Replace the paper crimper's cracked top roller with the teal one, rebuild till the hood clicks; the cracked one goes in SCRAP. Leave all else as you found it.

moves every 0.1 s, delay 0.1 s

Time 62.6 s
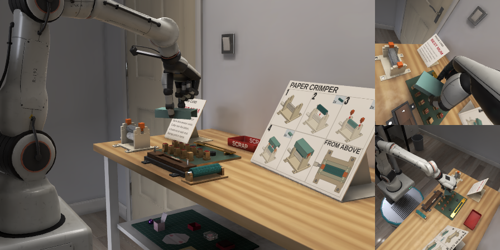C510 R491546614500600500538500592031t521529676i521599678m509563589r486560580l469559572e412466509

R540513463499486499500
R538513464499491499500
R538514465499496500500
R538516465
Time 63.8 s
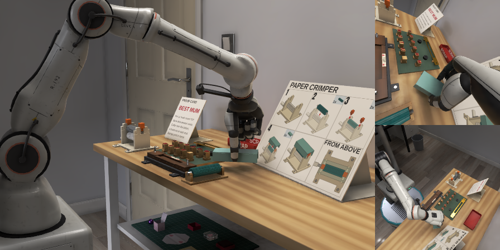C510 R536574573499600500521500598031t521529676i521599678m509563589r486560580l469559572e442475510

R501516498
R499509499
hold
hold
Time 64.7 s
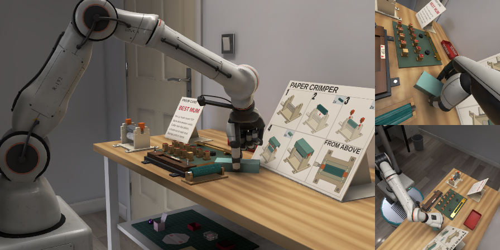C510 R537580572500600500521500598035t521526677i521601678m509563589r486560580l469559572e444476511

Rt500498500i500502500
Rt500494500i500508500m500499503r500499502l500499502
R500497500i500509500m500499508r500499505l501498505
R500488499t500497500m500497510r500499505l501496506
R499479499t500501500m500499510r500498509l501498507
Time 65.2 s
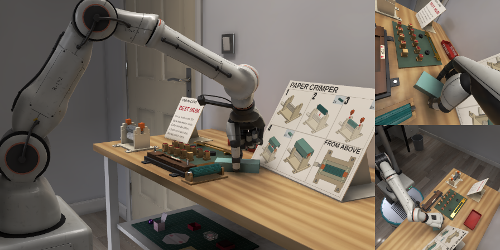C510 R537579573500600500521500598044t521521677i521610678m509562594r486559583l469558576e444476511

R498473500m500500508
R496473502500499500500r500499507l500501504
R490477509500496500500m500501503r500500503l500500502
R481482518500493500500r500500503l500500502
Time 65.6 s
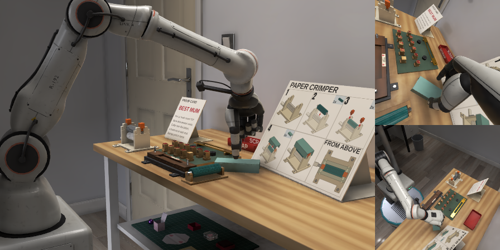C510 R536568573500600500520500598043t521522676i521611678m509561604r486557592l469556582e441474510

R472485526500490500500
R465485531501488501500m500500501l501500502
R463487533501487501500l501499501
R463489534501486501500
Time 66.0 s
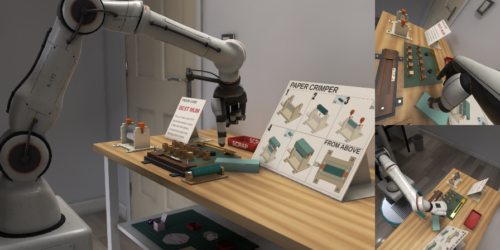C510 R524562586500600501504499600043t521522676i521611678m509562605r486557594l469556584e436472512

R463489534501485501500
R462489534501484501500
R462490534501485501500
R462491535501485501500
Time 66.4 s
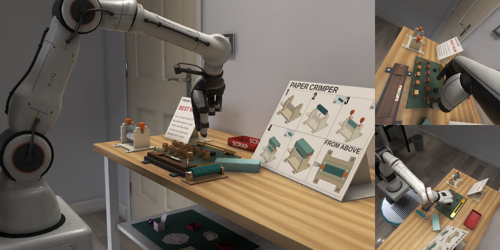C510 R508558601500600501481499598043t521522676i521611678m509562606r486557594l470555584e433472516

R462492534501485501500
R462491534502486501500
R462492534502487501500
R463492534501488501500
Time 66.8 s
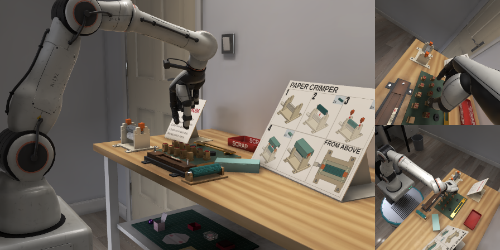C510 R491554617500600502460498592043t521522676i521611678m509562606r486557594l470555584e431473521

R463493534501491501500
R462493535501494501500
R461493535501497501500
R462494534
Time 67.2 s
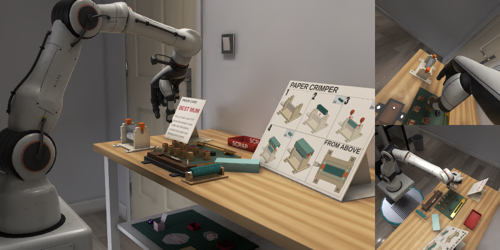C510 R475552632499600502449498586043t521522677i521611678m509562606r486557594l470555584e430474528

R462494534
R463494534
R463495534
R463497533
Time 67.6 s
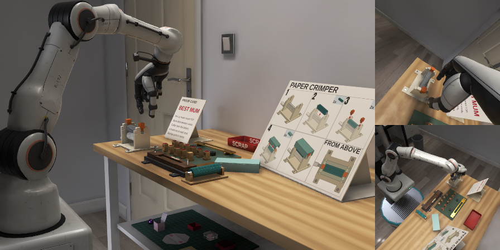C510 R459550648499600501449498586043t521522676i521611678m509562606r486557594l470555584e426476534

R464498532
R469500529
R476503522
R485506513
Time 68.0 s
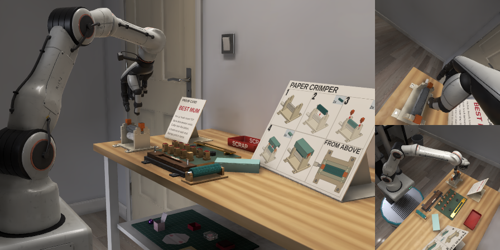C510 R444550662499600501449498586043t521522677i521611678m509562606r486557594l470555584e423479541

R494504505
hold
R500499499
hold
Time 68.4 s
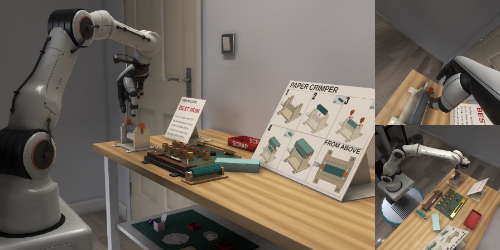C510 R441551665499600502449497586043t521522677i521611678m509562606r486557594l470555584e422479543

Rt500503500i500497500
R499502498t500509500i500491500
R499506497t500513500i500488500
R498510498t500512500i500488500
R499512498t500510500i500488500
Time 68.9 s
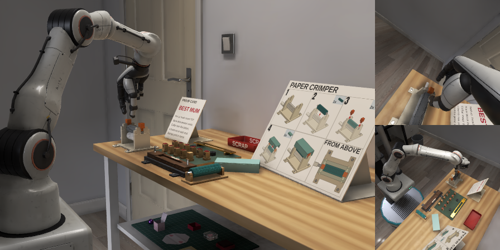C510 R441553664498600502449497586031t521530677i521604678m509562605r486557594l470555584e422479543

R499511498t500510500i501488500
R500508498t500510500i501487500
R500504499t500510500i501489500
R500502499t500508500i500494500
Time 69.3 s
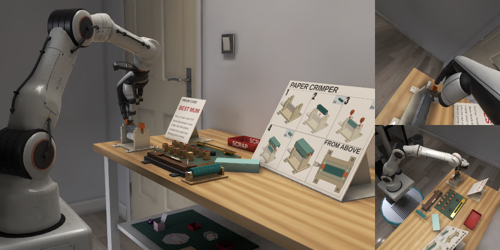C510 R441558664498600503449497586011t521543677i522589678m509562605r486557594l470555584e422479543

Rt500504500i500497500
R499500498t501501499i501496499m500500499r500500499
Rt501505498i502491497m500500496r500501497l500501498
Rt501509497i502487496m500499495r500500496l501501496
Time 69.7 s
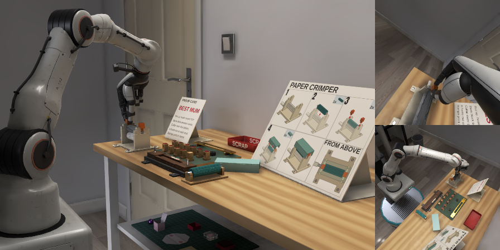C510 R441559664498600503449497586004t521548677i522584679m509562605r486557594l470555584e422479543

Rt501510497i501489497m500500495r500500496
Rt501512497i501489497m500500495r500500496l501501496
Rm500500495r500500496l501501497
Rt501511497m500500496r500500496l501501497
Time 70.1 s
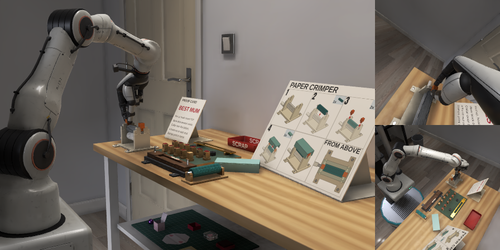C510 R441559664498600503449497586003t521548676i522582678m509562599r486557589l470557580e422479543

Rm500500496r499501496l500501497
Rm500500496r499501496l500500497
Rm500500496r500501496l500501497
Rm500500496r500501496l500501497
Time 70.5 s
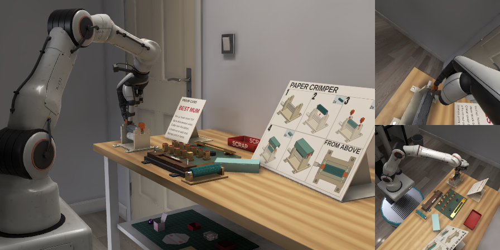C510 R441559664498600503449497586003t521548677i522582678m509562594r486558584l470558576e422479543

hold
Rm500501497r499502498l500501498
hold
hold
R500489499m500501500r500502499
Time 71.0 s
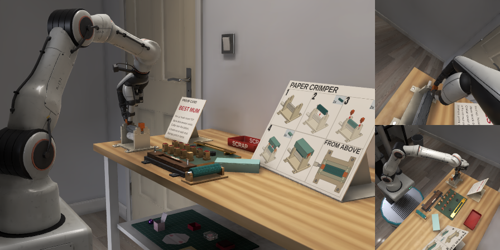C510 R441559664498600503449497586003t521548677i522582678m509563589r486560580l469559572e422479543

R500479499
R500472498
R501473499
R508483504
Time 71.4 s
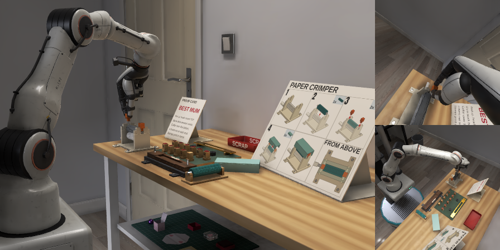C510 R441552664498600503449497586004t521548677i522582678m510564589r486561579l469560572e422479542

R517498509
R526512514
R530520517
R531528517
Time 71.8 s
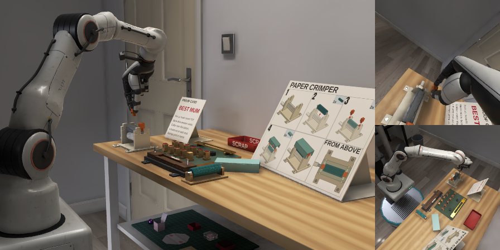C510 R448550668499600502449497586004t521548676i522582678m510564589r486561579l469560572e426483548

R529534515
R522537511501500500500
R516537508
R509532505
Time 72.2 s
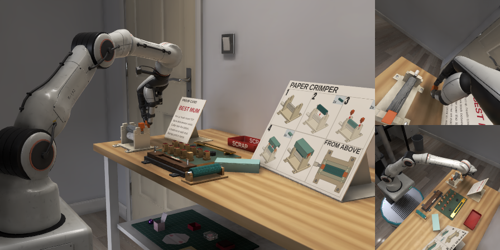C510 R460564675498600502449497586004t521548676i522582678m510564589r486561579l469560572e434495557

R503524501
R500516499
R500512499
R500506499
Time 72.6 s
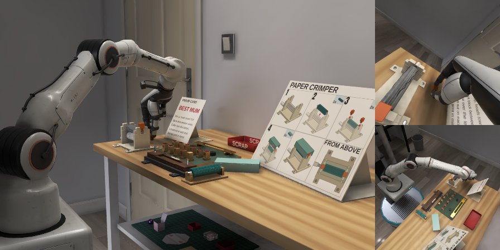C510 R462576676498600502449497586004t521548676i522582678m510564589r486561579l469560572e436499559

hold
hold
Rt501508498i501492497
R500500499t500503499i500497499
